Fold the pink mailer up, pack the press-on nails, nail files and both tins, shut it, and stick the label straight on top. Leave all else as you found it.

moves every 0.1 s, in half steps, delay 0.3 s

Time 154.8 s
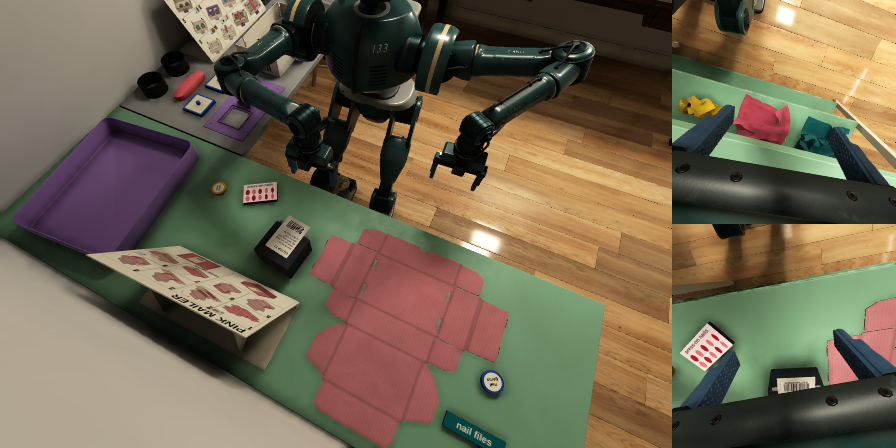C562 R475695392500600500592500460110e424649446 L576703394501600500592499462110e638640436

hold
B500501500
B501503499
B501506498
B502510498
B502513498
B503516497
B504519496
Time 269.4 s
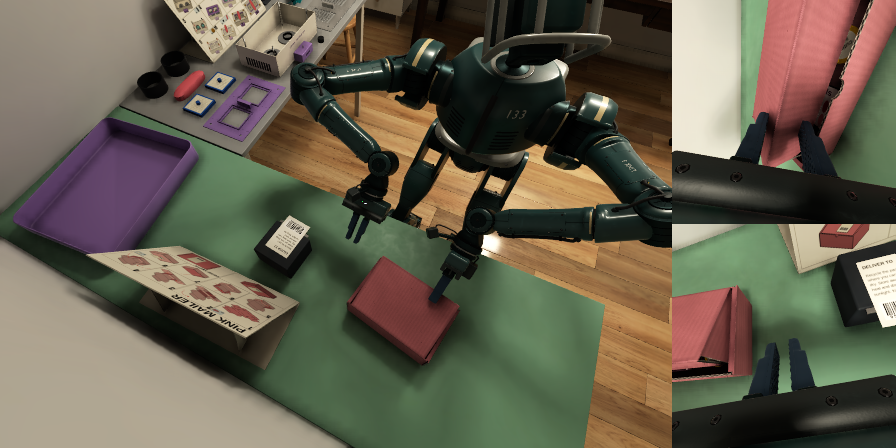C562 R502702347464574443415500553014e474649435 L553704307456564437537577553036e638631323

R456486536520458538500 L521514527543498470537
R450484542521452542500e491482569 L519514528537498477500
R448484543523450543500 L513516521528500483521
R448482543524450545500 L508516514517500489500
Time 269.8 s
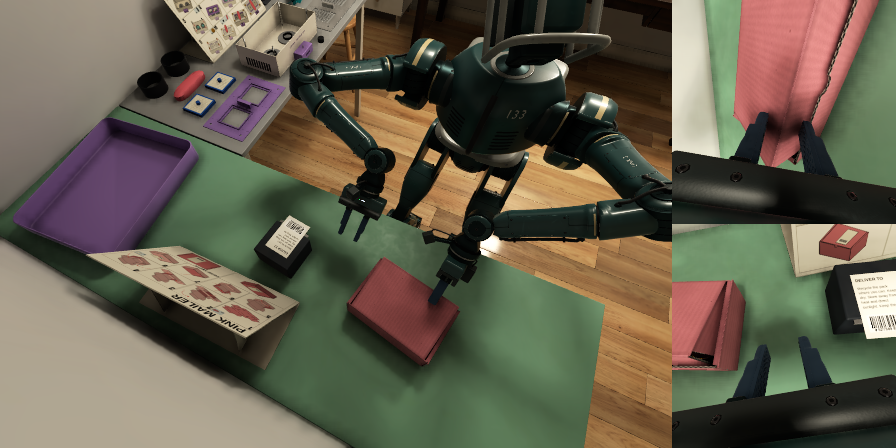C562 R498701350463574444410486541035e473648439 L554706309468582453547557567042e637628325

R448482543524448545500 L506512507508500493500
R448482543524448545500 L503510503505500496500
R447484541524450547500 L502508501503500497500
R449484540522450546500 L502508501505500496500
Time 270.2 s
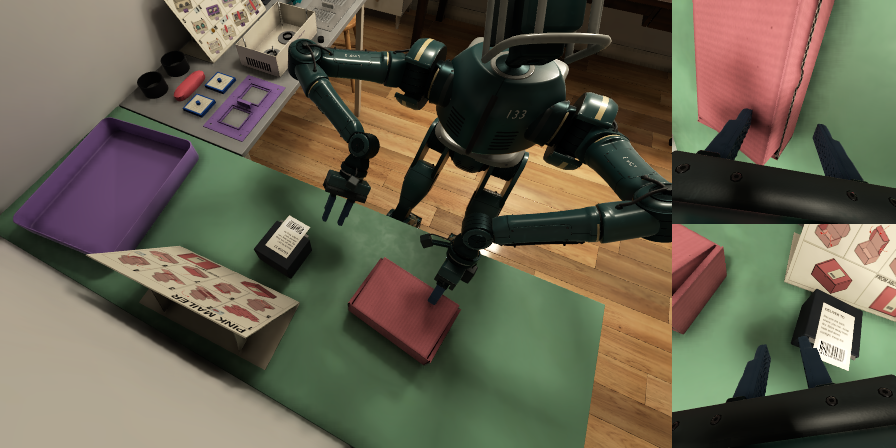C562 R487697359460571442412452502035e472645455 L557709314480594472554534577072e636629324

R451484540521452544500 L502510501505498494500
R464488532519462534500 L502512501507498494500
R475492520513474523500 L503514503508500493500
R486496508506486513500 L503518503510500493500
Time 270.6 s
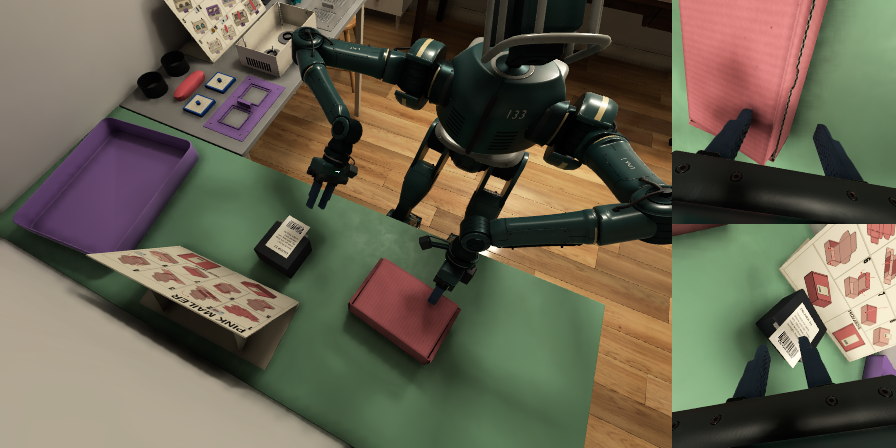C562 R476694369459568439440430462035e473648473 L557710314482595475555530578072e636630324

L501520502512500492500
R500500500 L501520502508500493500
L500516500505500496500
L500510500
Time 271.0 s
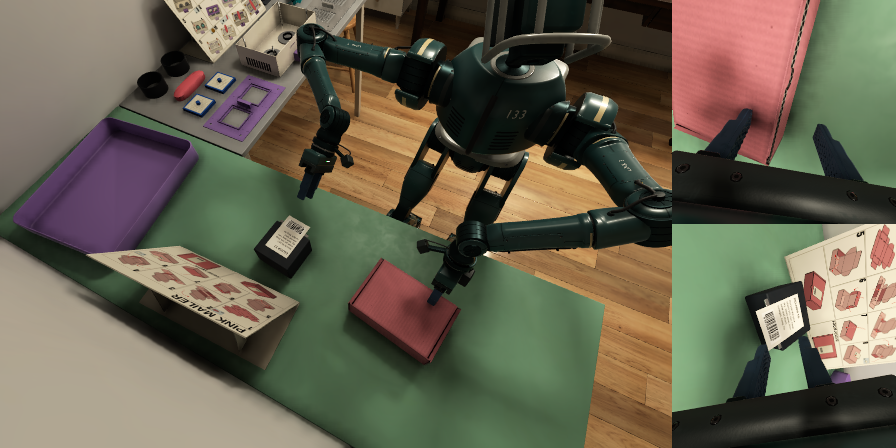C562 R470692374459567438464426444035e475652481 L558713315487597481555523580072e634632323

hold
hold
hold
L500510500503500497500
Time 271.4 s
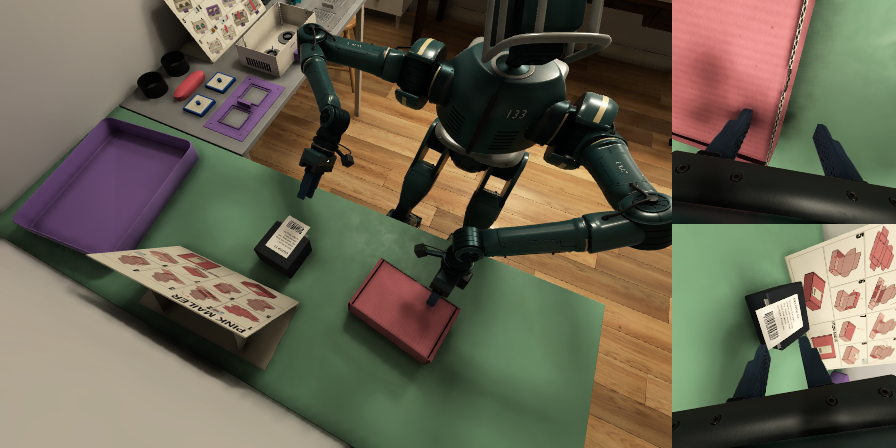C562 R470692374459567437464425444035e475652481 L558715315489598485556519581072e633634323

hold
Re499506498
Re498514501
R499502498e498518499
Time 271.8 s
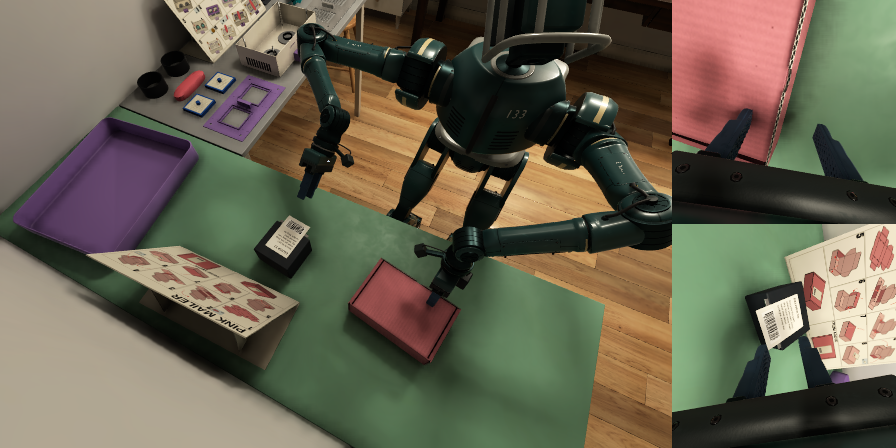C562 R470692374459567438464425444035e475652481 L558715315489598485556519581072e633634323

Re498518499
hold
Re498514499
Re499520498 Le494496502
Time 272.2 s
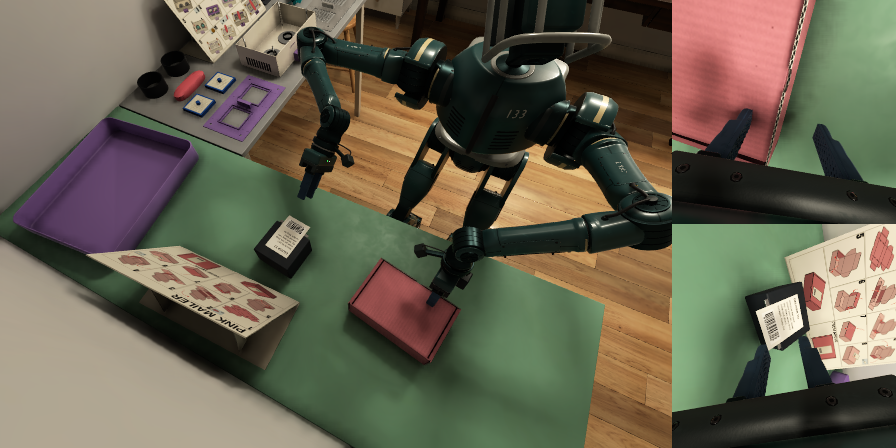C562 R470692374459567438464425444035e475654481 L558715315489598485556519581072e633634323

hold
Re499516498 Le496502499
hold
Re499518498 Le496504499
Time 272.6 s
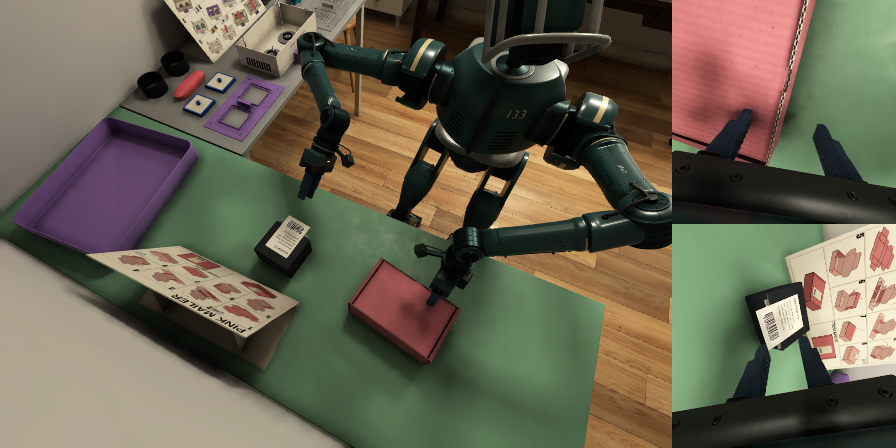C562 R470692374459567438464426444035e475658481 L558715315489598485556519581072e632634323

Re501520498
Re501522498
R499500498
Re501522498
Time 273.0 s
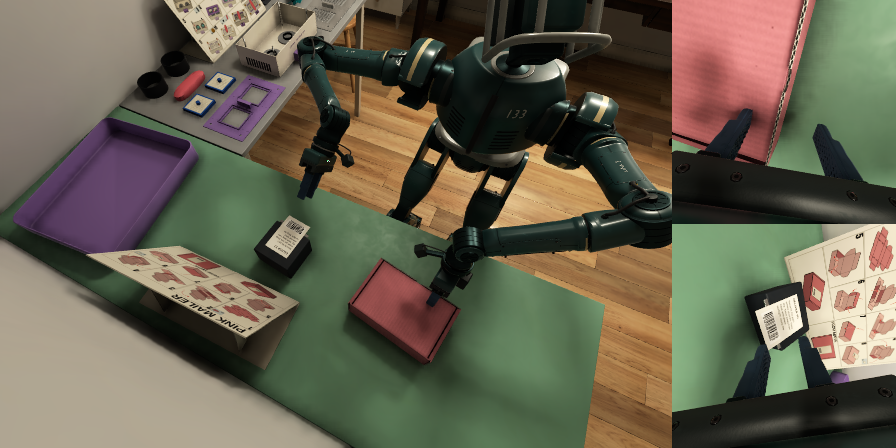C562 R470692374459567438464426444035e475661481 L558715315489598485556519581072e632633323

Re501528496
Re501530498
R499500498e502528493
Re503530495
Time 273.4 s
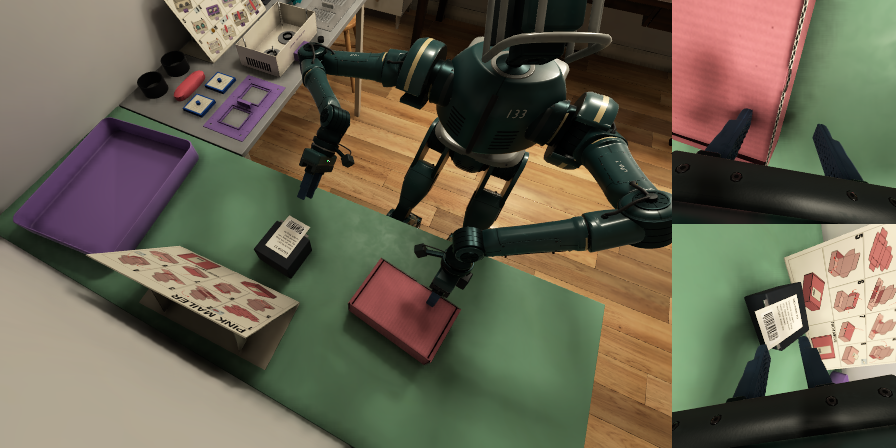C562 R470691374459567438464425444035e475666480 L558715315489598485556519581072e632633323

Re504534493
Re505542490
R499500498e508548483
Re509554483
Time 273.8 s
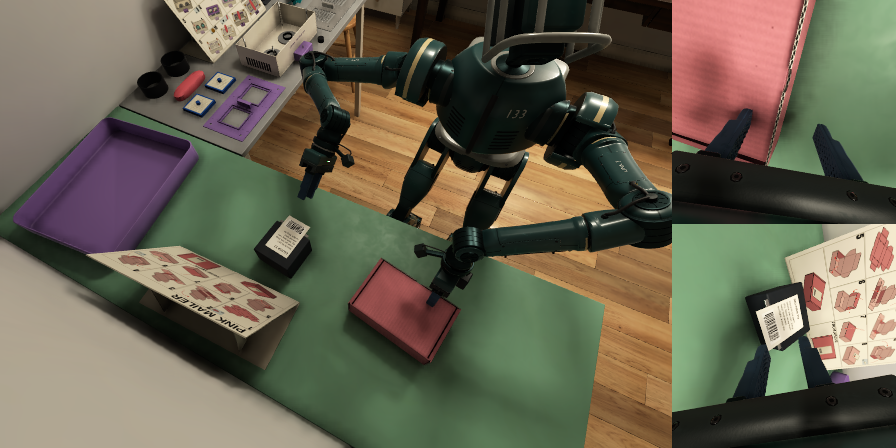C562 R470692374459567438464426444035e475672479 L558715315489598485556518581072e632633323

Re514560477
Re519566471
Re522568468
R499508496498498501500e526564476 L502504499
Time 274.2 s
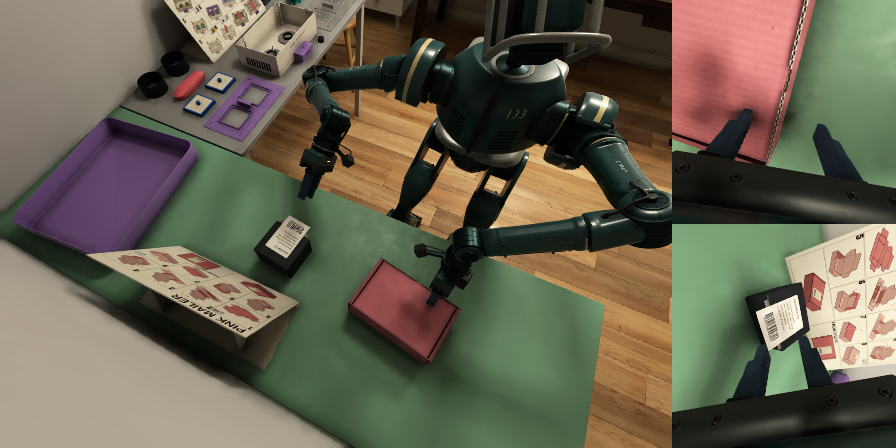C562 R470691374459567438464426444035e477682476 L558715315489598485556519581072e632633323

R493530492491498505500e531552507 L507484496
R488554489483500511500 L510462493
R487574483474502516500 L510446493
R483578478474502516500 L510454493
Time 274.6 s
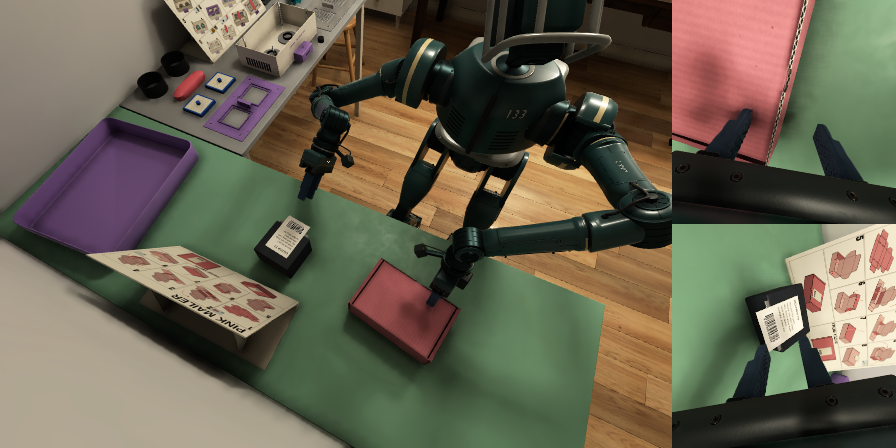C562 R469693374459566436464425445035e481696470 L558715315490598485556518581072e632633323

R479560471483500511500 L505476496
R477536465491500505500 L501494498
R480520468
R487512477500500500466 L500500500
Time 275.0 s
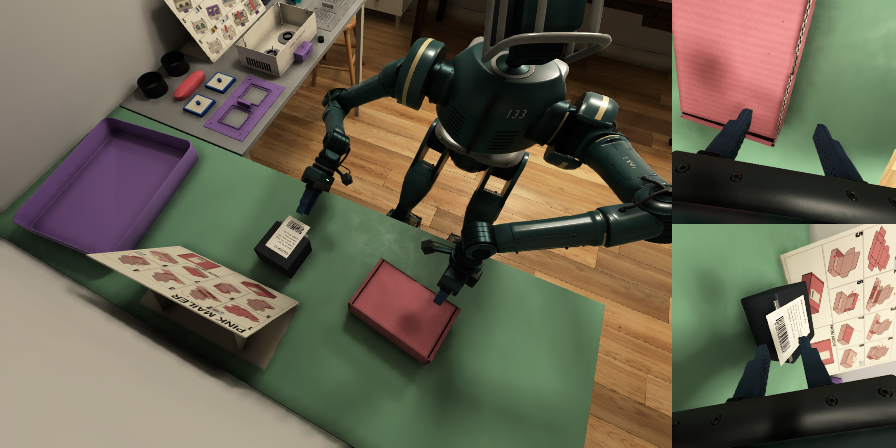C562 R466708370453550427473413458035e492707479 L560705314490598486556517581072e636629324

R494506487
hold
hold
hold
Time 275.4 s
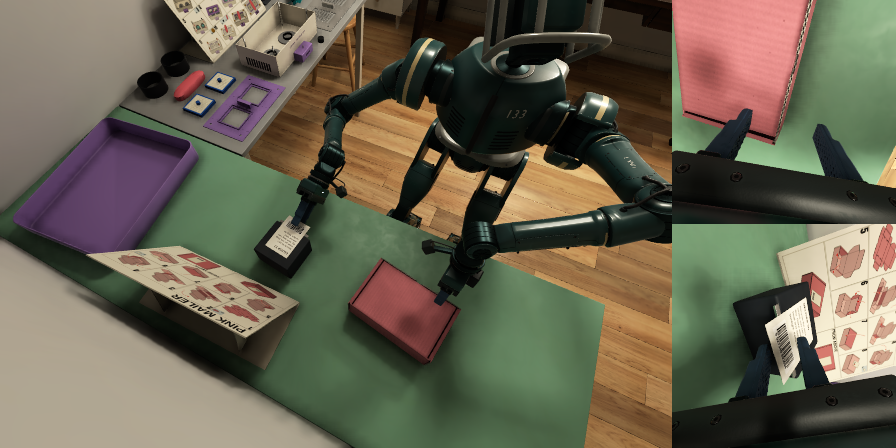C562 R462712364452547426474412460027e493711475 L560705314490599486556517581072e637629324

hold
R501514504
hold
R501512504 L498498494501492502500
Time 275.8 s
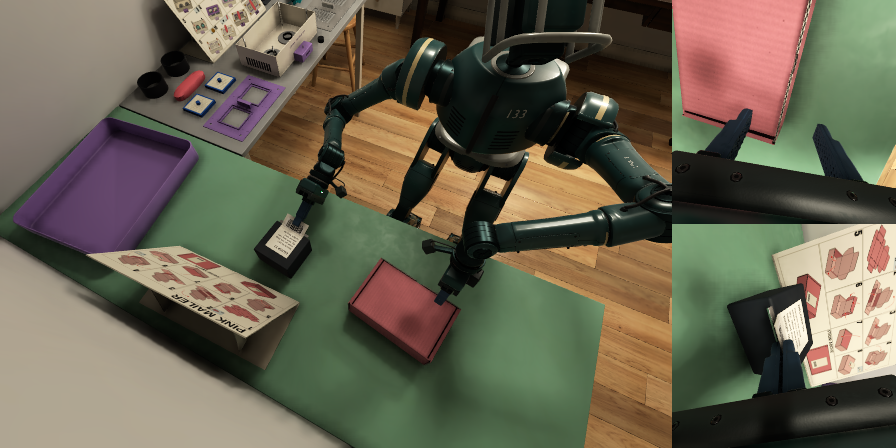C562 R462711363452545425476411462000e493711475 L560705314490598486556517581072e637629324

R504502505 L494488479501470510500
R505484509 L489476462503446518500
R508454514 L485466448505426524500
R510426518 L484462438504412528464
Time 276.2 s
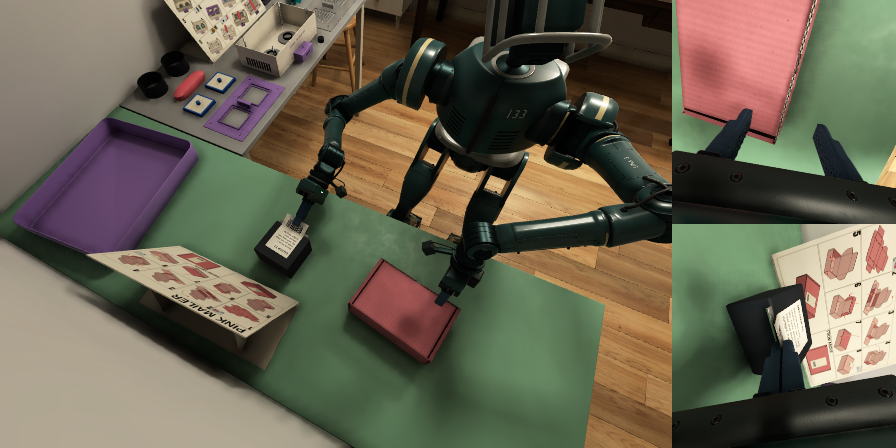C562 R462711363452545425476411462000e493711475 L560704312490598486552518584072e637629324

R511410517 L482462432505408530500e496486507
R511408517 L484462432505408530500
R509426516 L484458434505406530500
R507454510 L485462436505410530500
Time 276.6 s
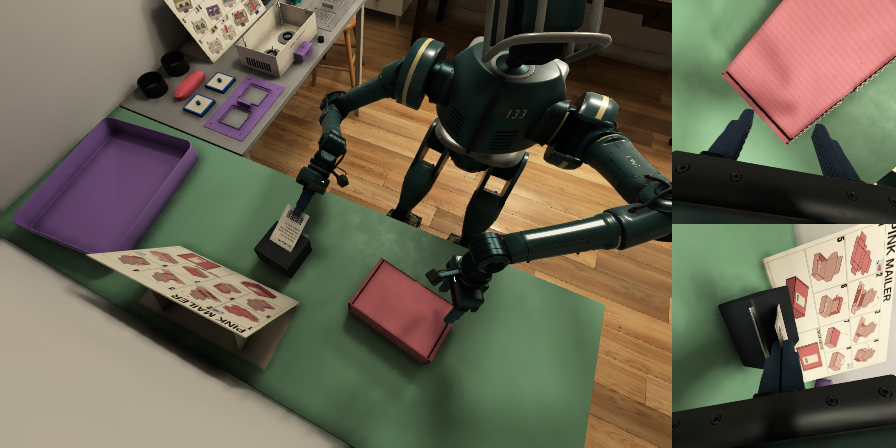C562 R463699366452547426474412460000e490707474 L557697300482597481493518598064e638628324

R504480505500498500500 L488468445503424524500
L492476461501446518500
L494488481499472511500
hold
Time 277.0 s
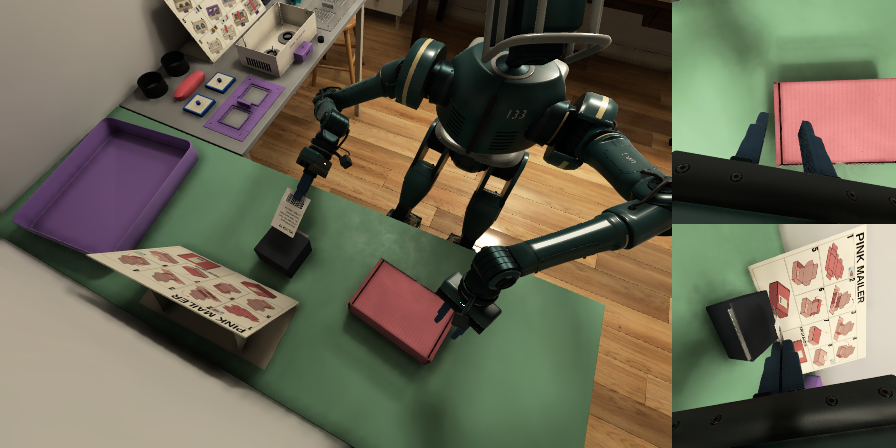C562 R465685369452547426474412460000e484700472 L553689286478594473430505571036e635626326

hold
L502500499
R505500494e503508489
R521502481 L500500500
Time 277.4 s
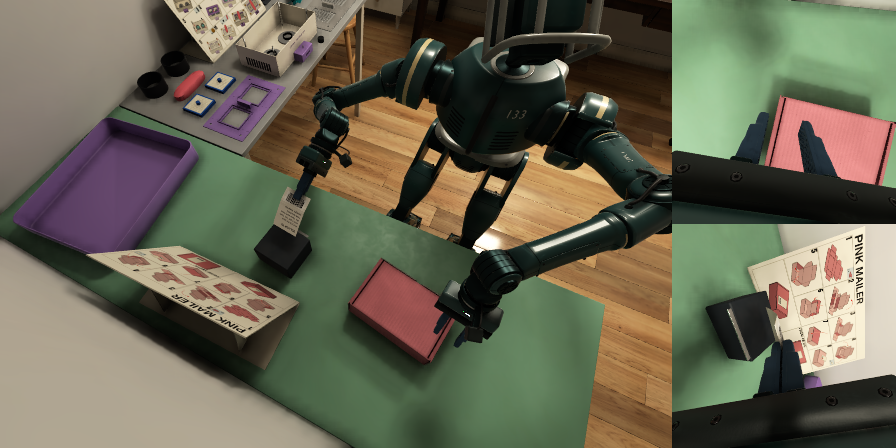C562 R465685369453547426475412460000e484700472 L552687282478593469418500557036e632625326

R542504465500502500500
R569504444
R586504431501502502500e518530386
R586502433501502502500e517516390
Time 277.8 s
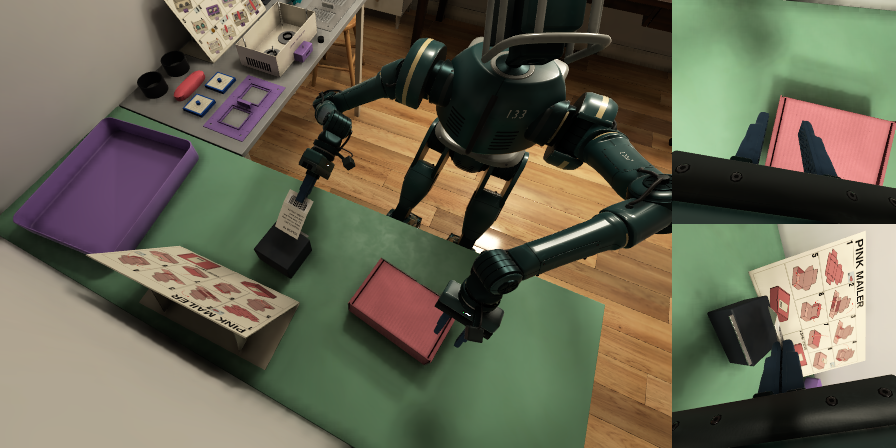C562 R468685366452547426474412460000e484701469 L552687282478593469418500557036e633625326

R578502439500502500500e485464421
R574504440500502500500e459416433
R574508440502504499500e463404425
R577508437e488414410
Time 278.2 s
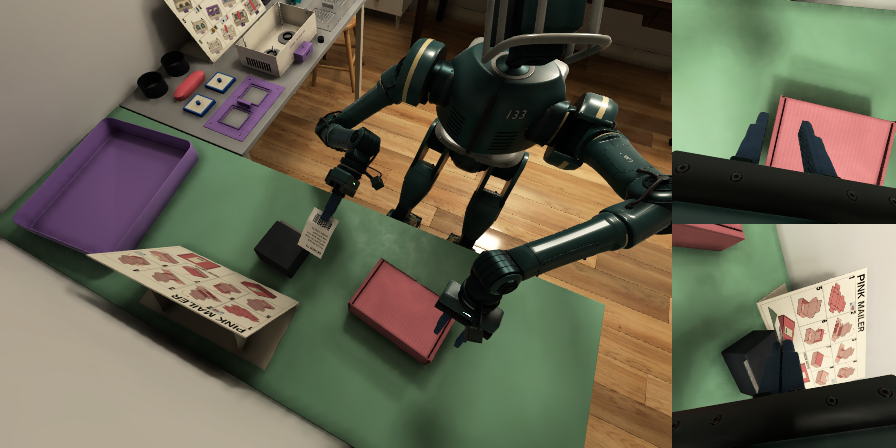C562 R486686352451547427474412461000e487706448 L552687282478593469418500557036e632625326

R586508431502502499500e513428396
R592508425502502499500e534442390
R596506423500502500500e553452390
R598506423500502500500e563446396
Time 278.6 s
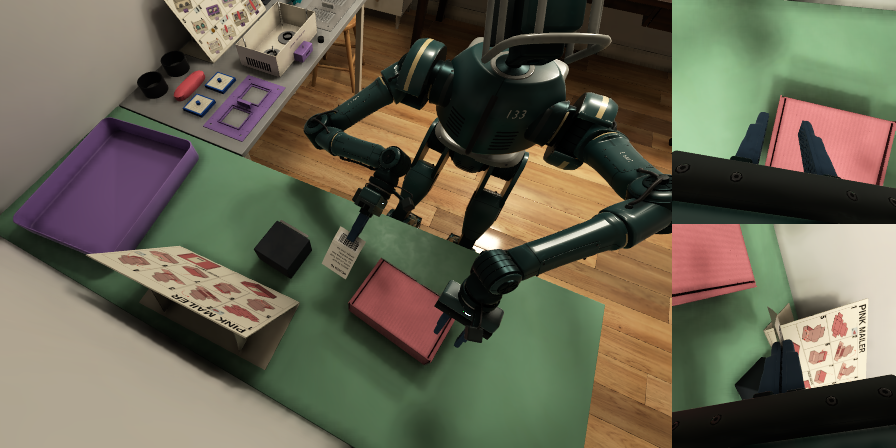C562 R502687338449547428473412461000e480688430 L552687282478593469418500557036e632625326

R598506423500502500500e571430402
R592506429499502498500e575422415
R569504446e562440442
R545502464502500499500e547464463
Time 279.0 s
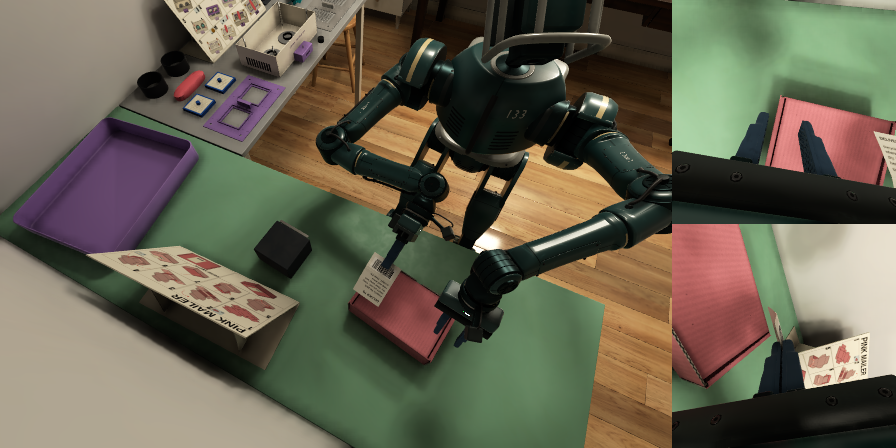C562 R523689320447547429473412462000e491675406 L552687282478593469418500557036e632625326

R522502483e524484482 Le497494503
hold
R500502500499500498500
R500502500
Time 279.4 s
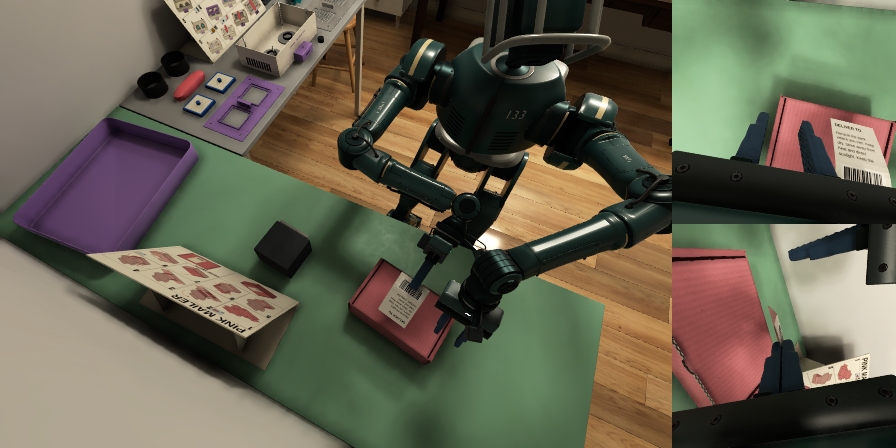C562 R537689309446547430472412462000e505662391 L552687282478593469418500557036e632625327

hold
R500508500500498500500 L496502501
R500538500e500498500 L485512505
R502566499e505490496 L467526508502502499500
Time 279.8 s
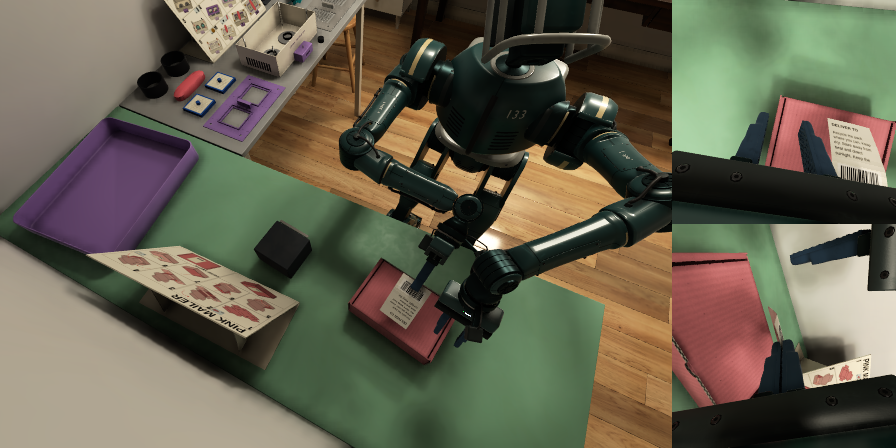C562 R537690309446547430471412462000e506662391 L552687282478593469418500557036e632624327

R506568507e510482493 L448544513500504500500
R508560514e510482493 L434552517500506500500
R509546516e509484495 L444542515
R508534512e509486495 L461528509500502500500
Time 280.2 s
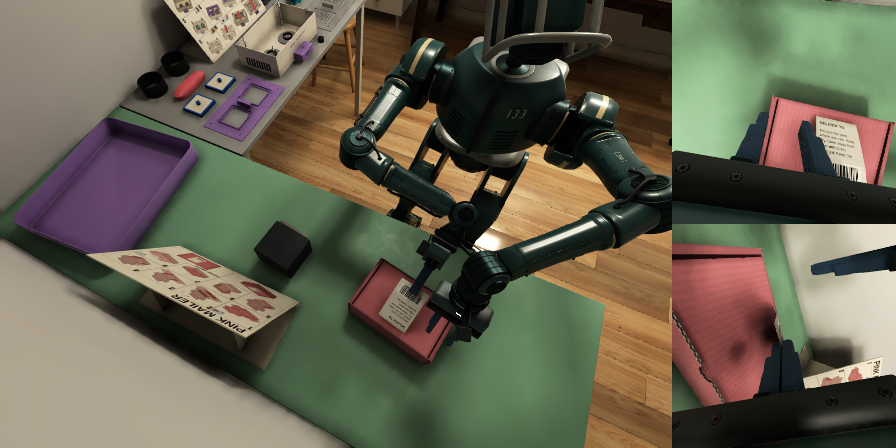C562 R538699309447547429472412462000e506661391 L547691283478593470418500558036e629626327

R506518507e507492496 L483514505
hold
hold
hold
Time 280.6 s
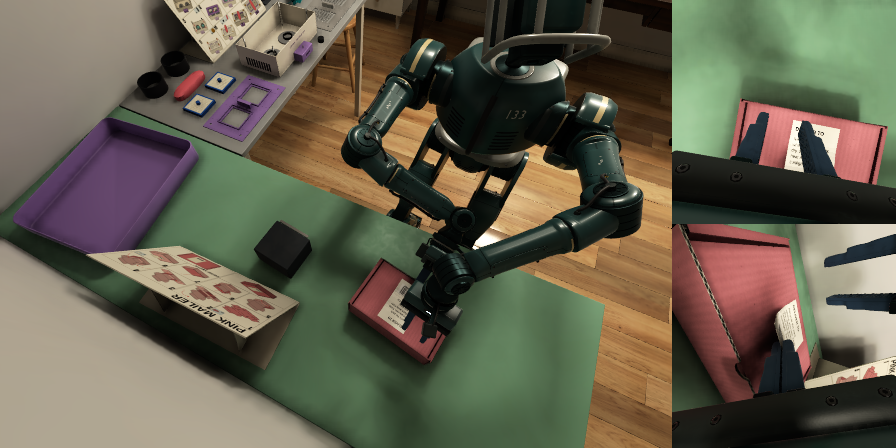C562 R539708312447547429472412462000e508658389 L537699286478593470420500560036e617632328

R500500500
L500500500
hold
L501500502
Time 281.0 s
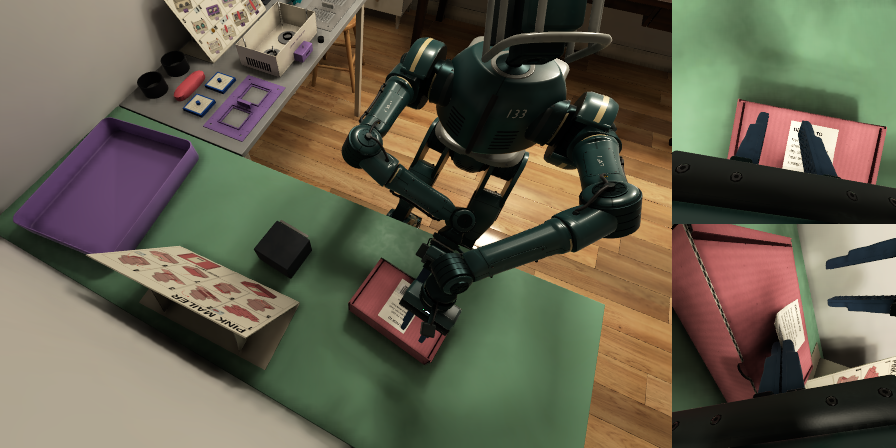C562 R540709312447547429472412462000e509658389 L537699286478593470420500560036e617632328

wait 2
L496502501
L477520513
L456540528
L447552532
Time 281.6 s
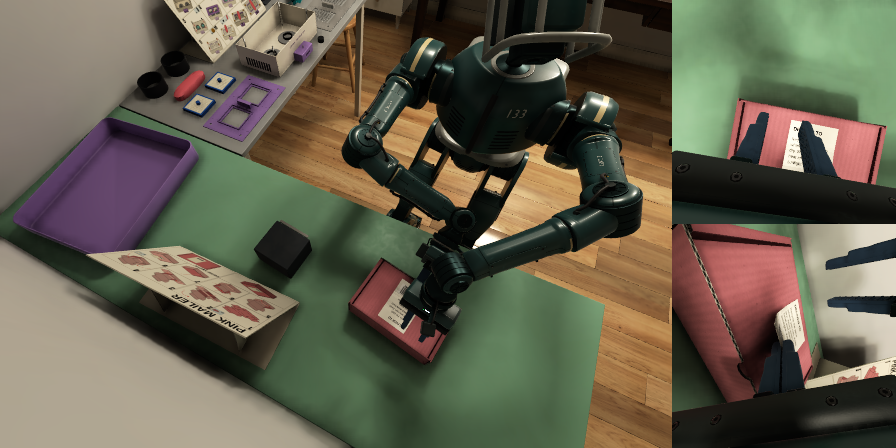C562 R540708312447547429472412462000e509658389 L537699287478593470420500560036e617632328

L450554529499500502500
L470544517
L491530505
L500518500
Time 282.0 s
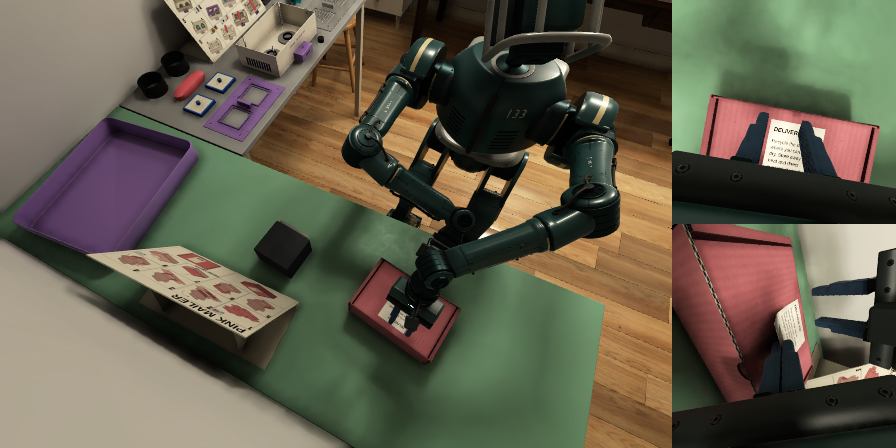C562 R540708312447547429472412462000e509658389 L529707291478593470420500560036e609636330

hold
hold
L502512499
R501502502501500502513 L502508499
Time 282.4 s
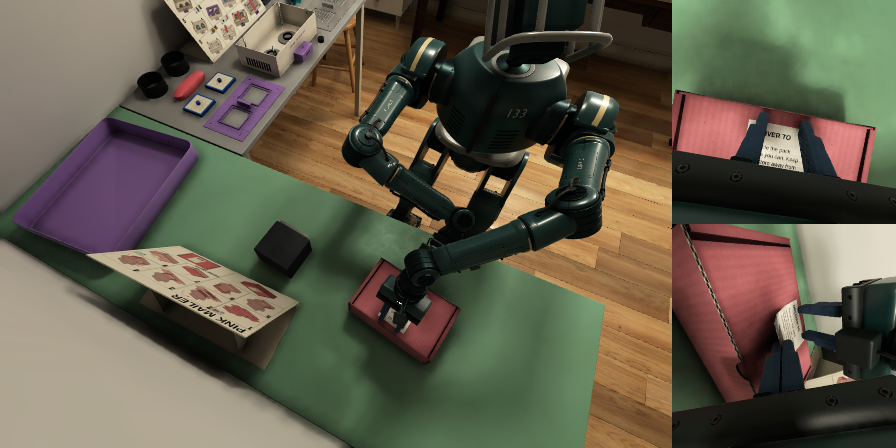C562 R539708312447547429472412462000e508658389 L525712294477592470420499559036e606639331

hold
R500500500
hold
R502500501
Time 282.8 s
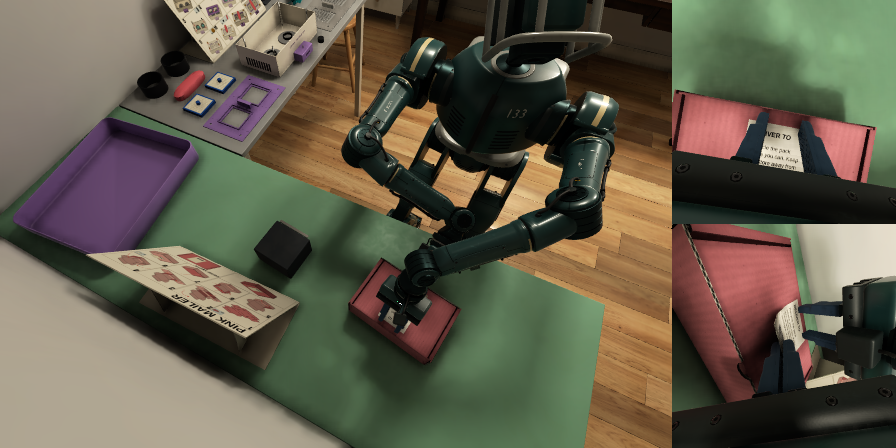C562 R540709312447547429472412462006e508658389 L525712294477592470420499559036e606639331

R515498523e502488499
R530500545e513474494
R539514555e522478489
R536534552499500502500e533488484
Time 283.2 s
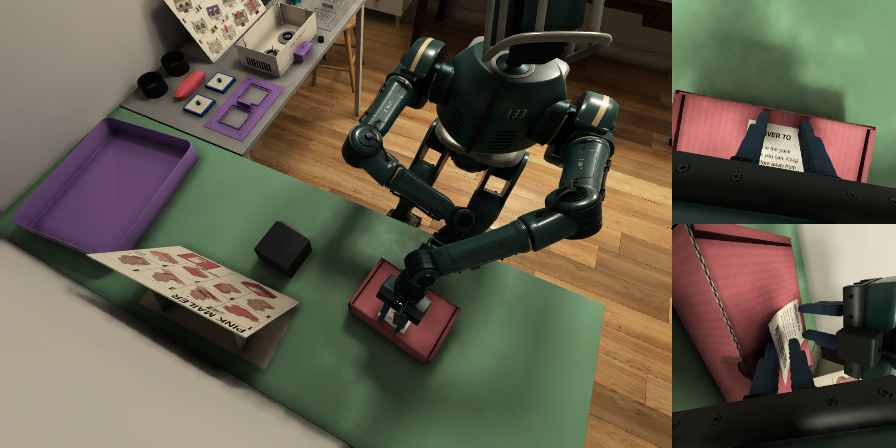C562 R540708312447547429473412462013e509658389 L525712294477592470420499559036e606639331

R514554527495502504500e529510485
R493562498493502504487
R487542483
R489516483 L503508503
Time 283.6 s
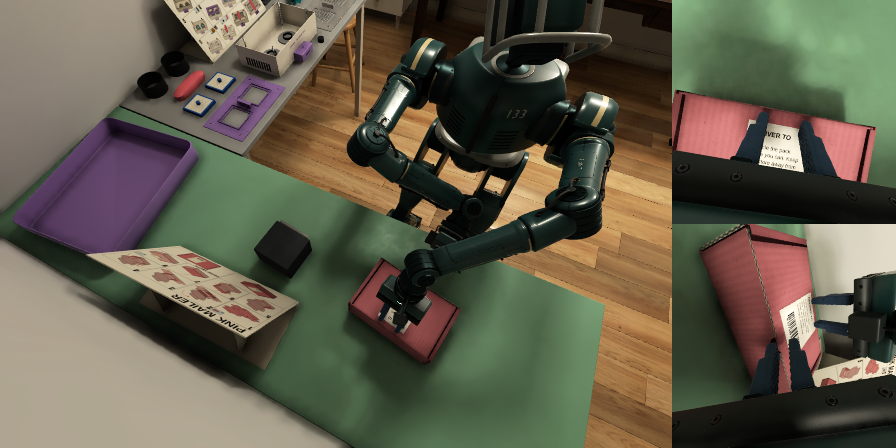C562 R548712323447546428473411463013e513654386 L525712294477592470420499559036e606640331

R490504488 L513510517
L527510534
L537512547
L544514556
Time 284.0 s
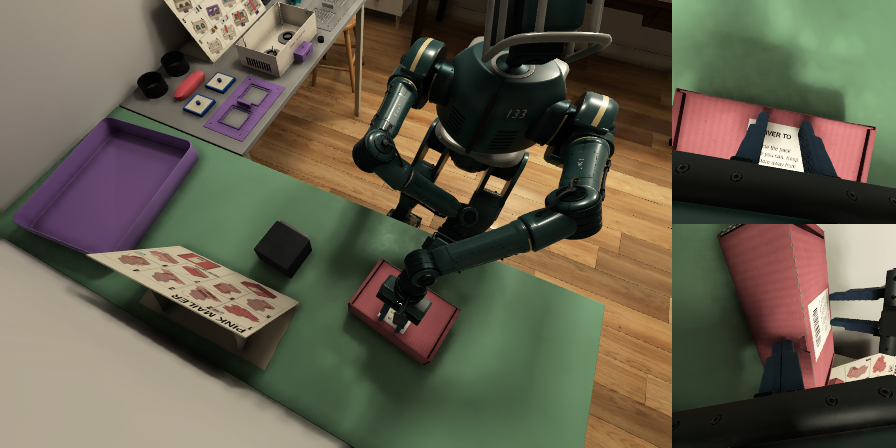C562 R546720322446542427475409466000e516658385 L525712294477592470420499559036e606639331

L547514561e539480491
L547514561e537486491
L544514556
R494498495 L537514547
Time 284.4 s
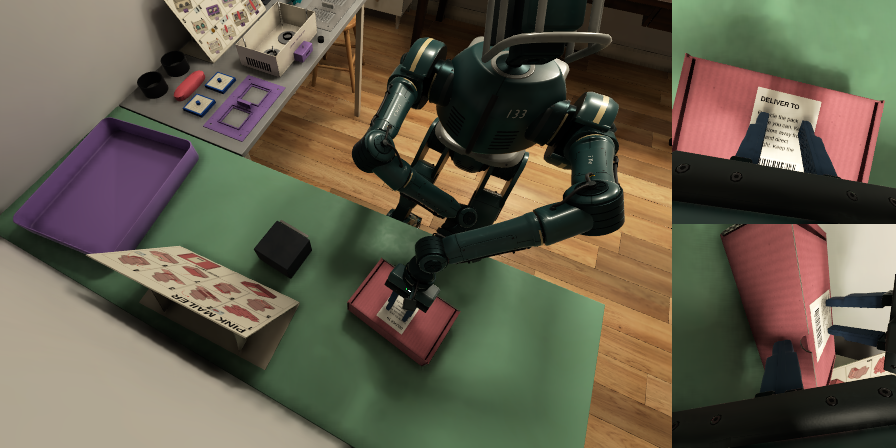C562 R546720321446543427475410465000e516658385 L531712302476592468419499559036e613633330

L524514531
hold
hold
hold
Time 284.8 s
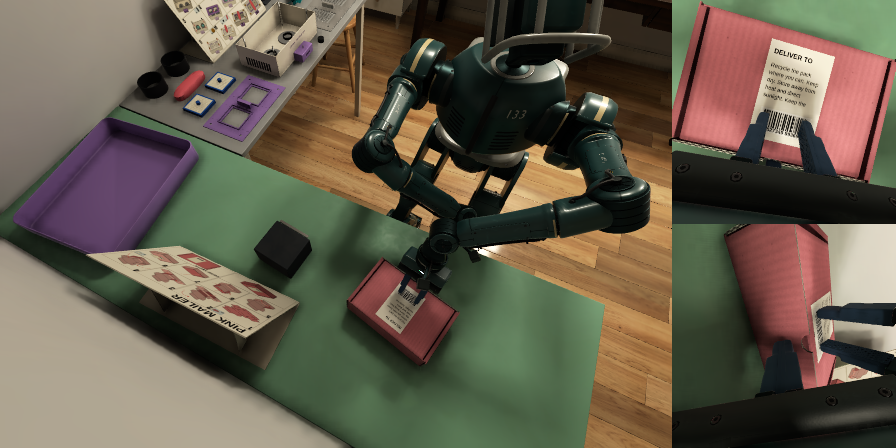C562 R546720321446543427475410465000e515659385 L539712313476592469419499559036e619629329

R502490514500500500540 L506492500
R501476533498500501540e497470503 L510470493503500495540
R482454553500500500540 L520438469501500498540
R457438567501500502540 L533422444500500500538
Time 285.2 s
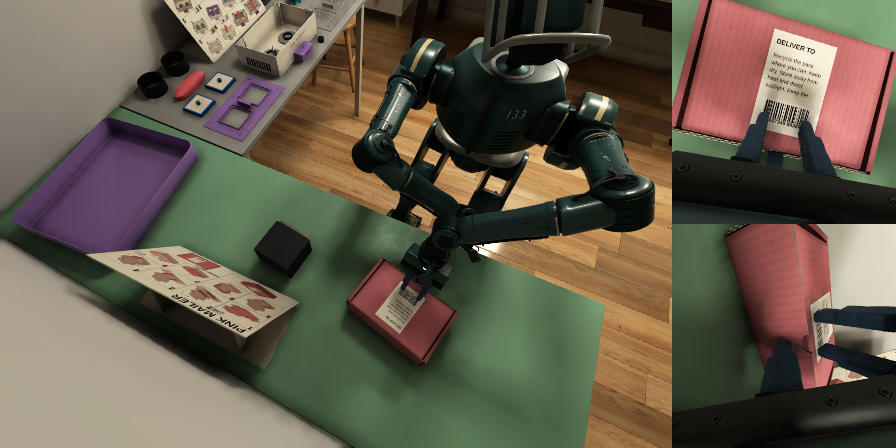C562 R546720321446543428475410465000e515658385 L540712314476592469419499559036e620628329

R437428569500502500540 L541422427
R430428565500502500540 L546428417
R441442553500500500540 L548428415499500498500e544488495
R459460537 L547434419
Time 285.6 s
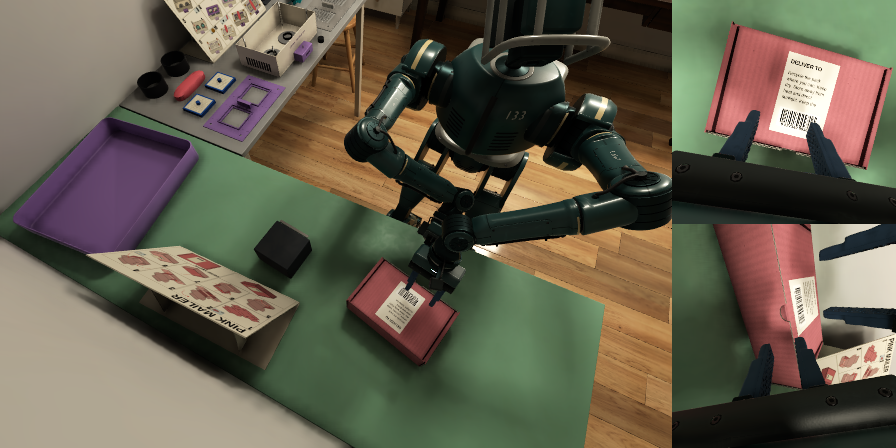C562 R542711332446542427475409466031e509649389 L545701308477593470420500559060e627625328

R479478519 L537448437
R493494504 L525466457
L512482478500498500500
L504494493
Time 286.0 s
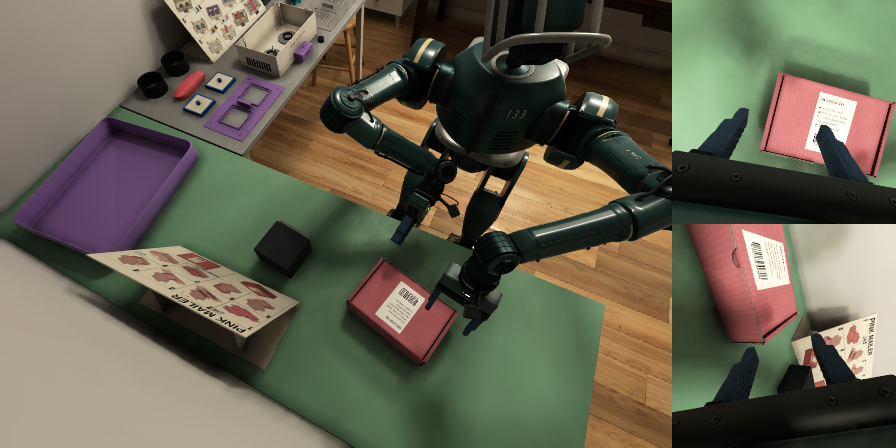C562 R530698343446542427475409466067e496639402 L555685289477593470420500560080e637623327

hold
hold
hold
hold
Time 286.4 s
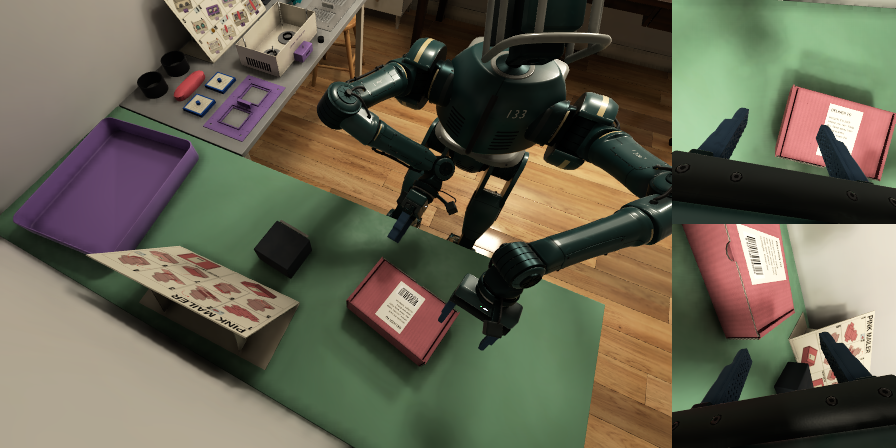C562 R529698344446542427475409466080e495638403 L558681283477593470419500559080e640623327

L498502501
hold
L498502501
hold
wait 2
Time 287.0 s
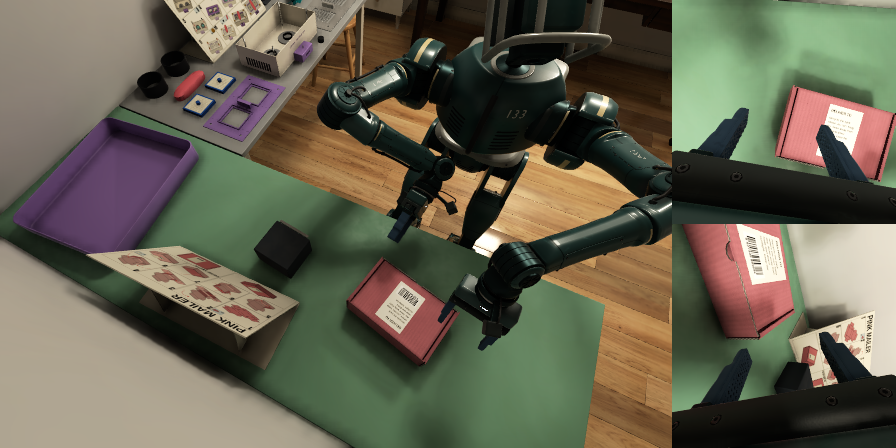C562 R529698344446542427475409466080e495638403 L558681283478593470419500559080e639623327

hold
hold
hold
hold
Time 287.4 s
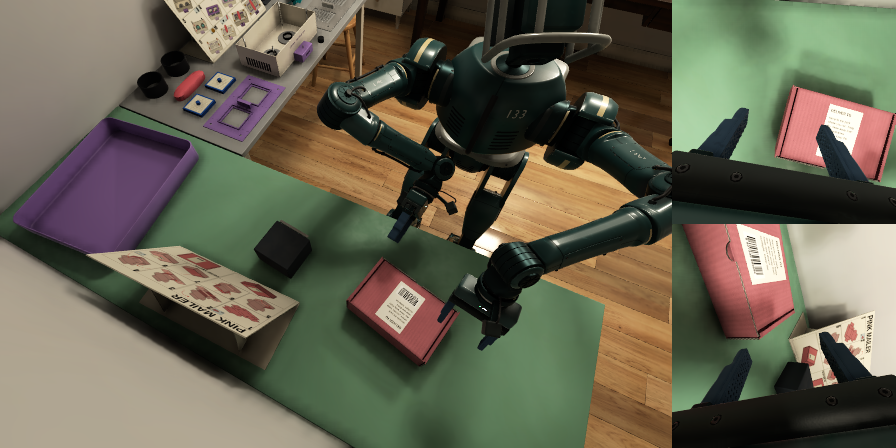C562 R529698344446542427475409466080e495638403 L558681284478593470419500559080e639623327

hold
hold
hold
hold
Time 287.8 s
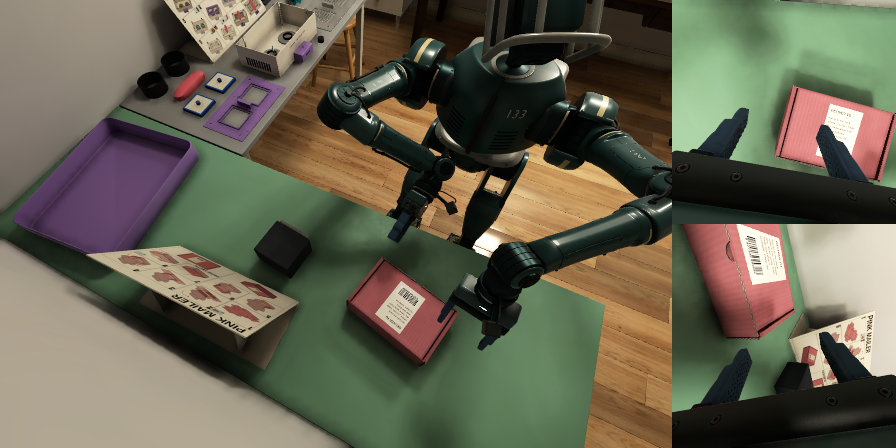C562 R529698344446542427475409466080e495638403 L558681284478593470419500559080e639623327

done
